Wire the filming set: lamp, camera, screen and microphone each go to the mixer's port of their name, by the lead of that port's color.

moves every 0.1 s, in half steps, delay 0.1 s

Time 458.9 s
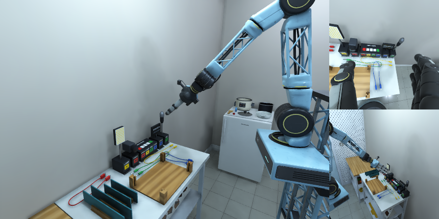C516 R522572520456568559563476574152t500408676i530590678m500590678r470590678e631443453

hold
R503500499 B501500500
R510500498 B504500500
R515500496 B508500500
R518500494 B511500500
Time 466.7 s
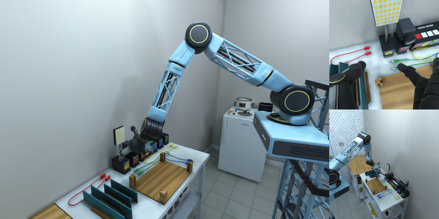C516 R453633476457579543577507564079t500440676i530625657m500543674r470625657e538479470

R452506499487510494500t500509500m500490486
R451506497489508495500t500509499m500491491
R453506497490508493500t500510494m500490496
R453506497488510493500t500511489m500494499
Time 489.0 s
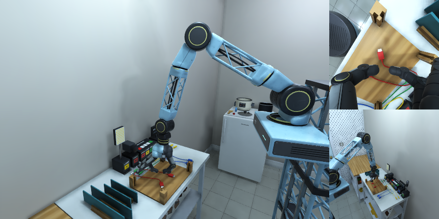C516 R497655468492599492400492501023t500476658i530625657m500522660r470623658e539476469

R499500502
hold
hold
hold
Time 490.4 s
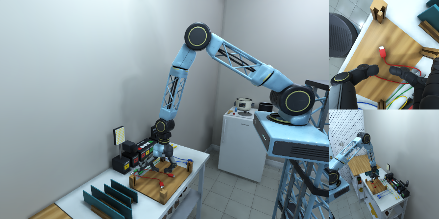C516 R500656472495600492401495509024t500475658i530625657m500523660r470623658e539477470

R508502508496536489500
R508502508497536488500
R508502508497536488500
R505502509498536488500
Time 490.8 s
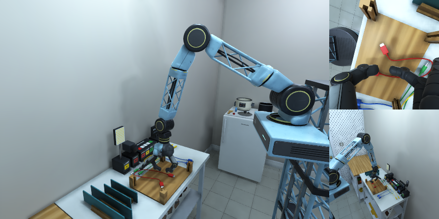C516 R501657474500600490406504535024t500475658i530625657m500523660r470623658e537479466

R505502509498536488500
R506502507499536487500
R508502508499536487500
R506502507501536487500
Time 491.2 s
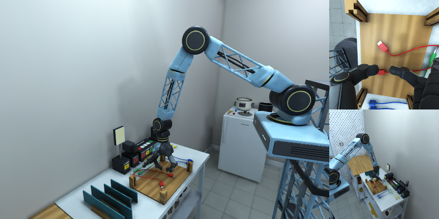C516 R503657475507599488420512558024t500475658i530625657m500523660r470623658e535481461

R506502507501536487500
R506502507501536487500
R506502507502536486500
R503502508504536486500
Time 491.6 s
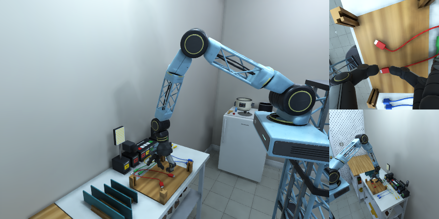C516 R504658477512598487440518578024t500475658i530625657m500523660r470623658e533484455

R504502506504536486500
R506502507504536486500
R505502509504536486500
R506502507504534486500
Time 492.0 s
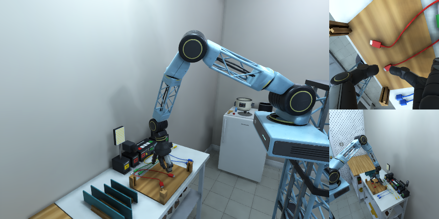C516 R505658478518597485465521591024t500475658i530625657m500523660r470623658e530488450

R506504507504534486500
R506504507506536485500
R506502507506536485500
R506502507506534485500
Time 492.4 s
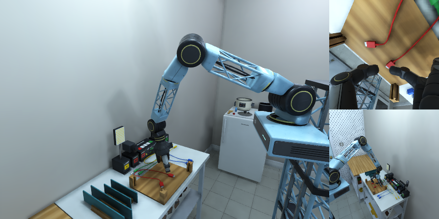C516 R506658480524596483492519598024t500475658i530625657m500523660r470623658e528493446

R505502509506534485500
R505504509509534484500
R505504509509534484500
R506504507509534484500e489530480
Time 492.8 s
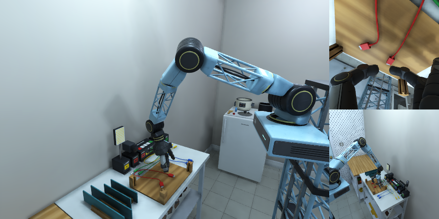C516 R507659482530594482519513597024t500475658i530625657m500523660r470623658e526498443

R508504508509534484500e491528481
R508504508509534484500e491530485
R507504509509532484500e492528488
R508508512511530485500e491530490
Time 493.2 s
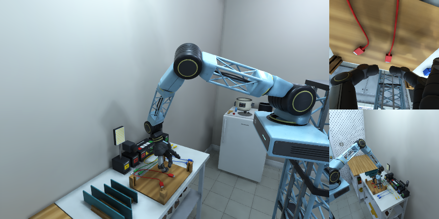C516 R509659483535591480544503590024t500475658i530625657m500523660r470623658e524504439

R508516512507524488500e491532496
R511524511506516492500
R508520508502508496500
hold
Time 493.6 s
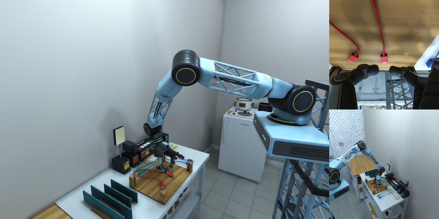C516 R511663485539590479558494582024t500475658i530625657m500523660r470623658e522511439

hold
hold
hold
hold
R501500498
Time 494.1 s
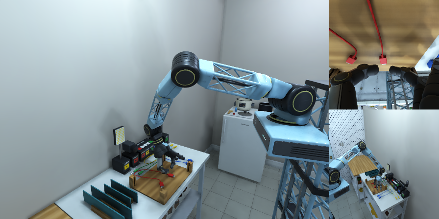C516 R511664486539590478558495581024t500475658i530625657m500523660r470623658e522510440

hold
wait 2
R500502500500498500500
R498506499500492500500
R497508501500490500500
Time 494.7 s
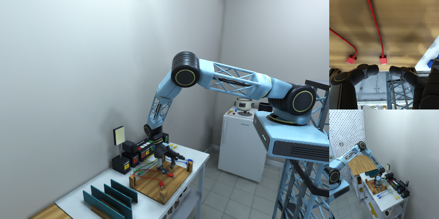C516 R511664485539590479557495582024t500475658i530625657m500523660r470623658e522511439

R496510500502488501500
R497510501502488501500
R498510499500488500500
R498510499500490500500
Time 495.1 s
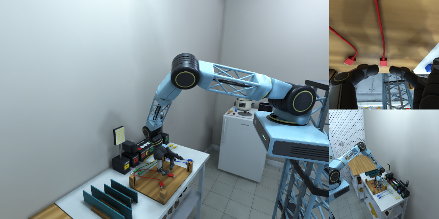C516 R510666485541590483550494587024t500475658i530625657m500523660r470623658e522513438

R498510499500490500500
R498510499500492500500
R500510500
R499510502
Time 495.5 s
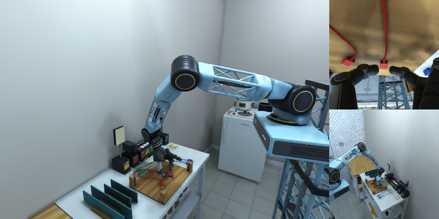C516 R510668485542590485544494590024t500475658i530625657m500523660r470623658e522514437

R499510502
R500510500
R502508501
R502506501
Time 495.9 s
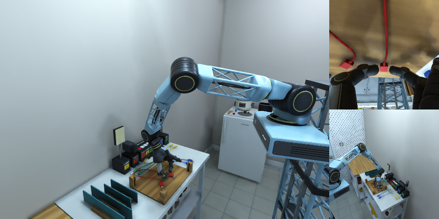C516 R510670485542590485544494590024t500475658i530625657m500523660r470623658e521517437

R502504501
R500504500
R500506500
R500506500
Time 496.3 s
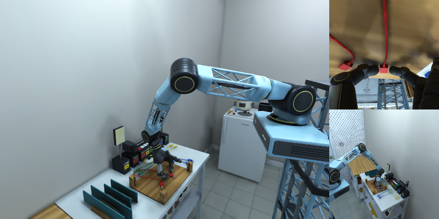C516 R510671485542590485544494590024t500475658i530625657m500523660r470623658e521517438

R500506500
R500506500i500501499
R500506500
R500500500
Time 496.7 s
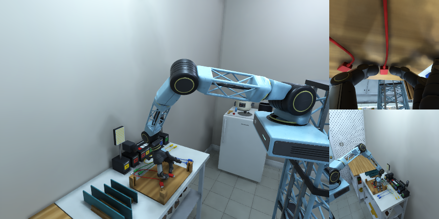C516 R510672485542590485544494590024t500476657i530626656m500523660r470623658e521518438

Rt500499501i500499500
Ri500499501
Ri500499501
hold
Ri500498501
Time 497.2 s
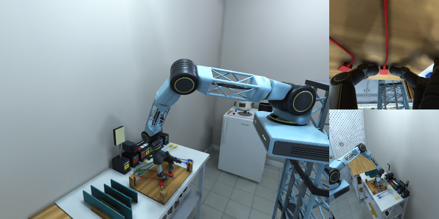C516 R510672485542590485544494590024t500475658i530626656m500523660r470623658e521518438

Ri500498501
Rt500504500i500499501m500496500
Rt500505500m500495500
R501500503m500495500
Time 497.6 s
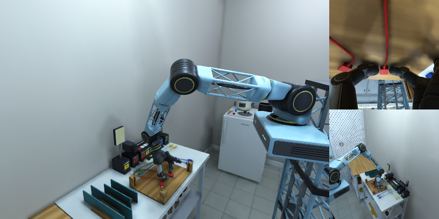C516 R510672485542590485544494590020t500477658i530625656m500520660r470623658e521518438

R501500503t500504500m500495500
R502502501t500503498i500498502m500492496r500500499
R503504499t500511493i500493506m500480488r500497502
R503506499t500518488m500470478r500494505
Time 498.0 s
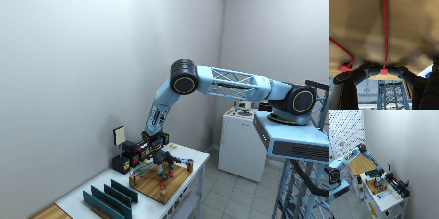C516 R510672485542590486544494590015t500479657i530625657m500518659r470620661e521518438

R503506499t500519488i500493506m500469478r500494505
Rt500521488i500493506m500468478r500495504
R503506499r500495503
R503508499i500493506r500495503
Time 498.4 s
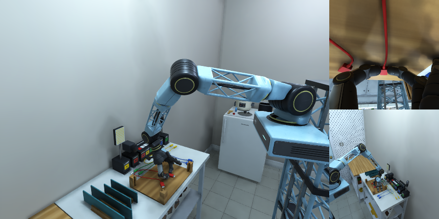C516 R510672485542590486544493590014t500480657i530624658m500517659r470612668e521518437

hold
Rm500467478r500494504
Ri500493506r500493504
hold
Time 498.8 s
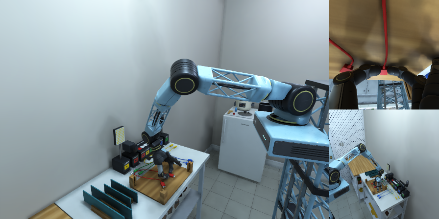C516 R510672485542590487544493590014t500480657i530623658m500517659r470605672e521518437

R500506500
Ri500492507r500497501
R503508499r500497501
Ri500490508r500496502
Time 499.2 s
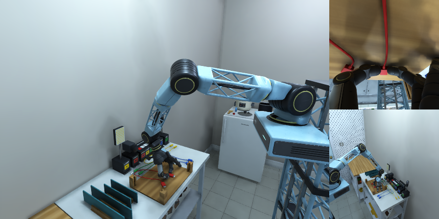C516 R510672485542590487544493590014t500480657i530622659m500517659r470599674e521518437

Ri500489509r500496502
hold
R501508498496500500500i500488509r500497501
Ri500495504r500502499
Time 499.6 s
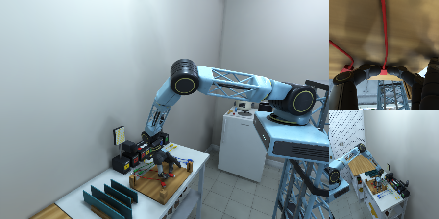C516 R510672486542590488544492590014t500480657i530621661m500517659r470596676e521518436

Ri500505495r500517490
Rr500520488
Rt500520487i500501499r500520487
Ri500493506r500517487
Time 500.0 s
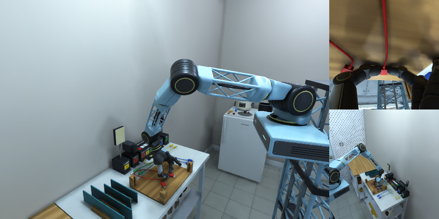C516 R510672486542590486544493590014t500480657i530625657m500518659r470614665e521518437

Ri500493506m500467477r500512490
Ri500493506
Ri500493506
hold
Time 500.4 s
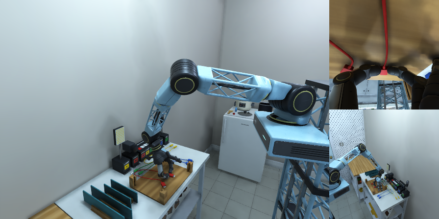C516 R510672486542590487544493590014t500480657i530624658m500517659r470626656e521518437

hold
R501490498
R503480499497498501500
R503462499494492504500
R503448499492484508500i500504497
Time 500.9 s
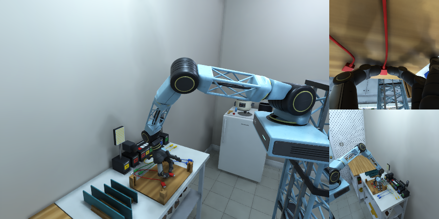C516 R510670485541590486543494590014t500480657i530618663m500517660r470626655e522514437

R500430500492476509500
R502420501491470511500
R500418500490466513500i500503497
R502422501489464515500e535414500
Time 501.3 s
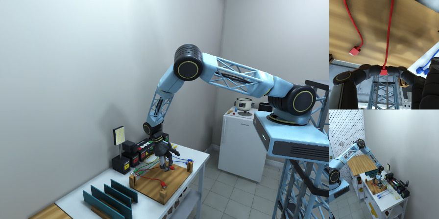C516 R510655485536592488525503597014t500480657i530622660m500517660r470626655e527496438

R502426501492464514500e536420498
R503428499493464512500e539422501
R503432497493464512500e541424507
R506434501493464512500e543426507
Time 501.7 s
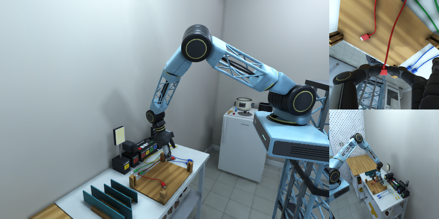C516 R510639485530595491498510599014t500480657i530624658m500517660r470626655e536479438

R510436498493464512500
R513438495494464513500
R520442489495464511500
R526446485495464511500
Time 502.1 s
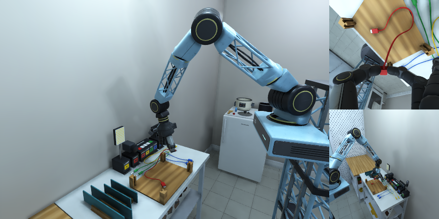C516 R512626485522597493470513595014t500480657i530624658m500517660r470626655e546463440

R531452483497464512500
R534456482497464512500
R532458487498464510500
R520460498499464508500
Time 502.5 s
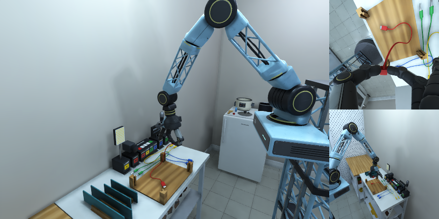C516 R519616481515599496445512583014t500480657i530624658m500517660r470626655e558450442

R496470515499462508500
R472484529500462511500
R458494537500464511500
R456500536501464509500
